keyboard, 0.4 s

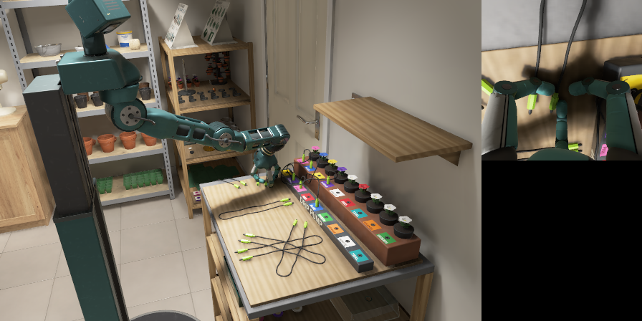R 74 797 1444, 8 100 5, 94 -6 -33, 26, tips 0 -21 136, 19 11 136, -18 11 136. Base. Camera 808, -2 43 90, 100 5 0

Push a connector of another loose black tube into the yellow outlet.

> x8 thumb 0 5 0 index -5 -2 0 middle 4 -2 0
